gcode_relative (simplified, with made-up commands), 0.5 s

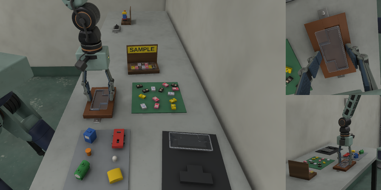R 338 203 839, 1 1 -100, -94 -33 -1, 68. Camera 661 -300 1272, -24 76 -60, 95 30 0

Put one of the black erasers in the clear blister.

G91 G1 X4.8 Y6.3 Z22.4 A-0.2 B0.1 C4.7 S68.3
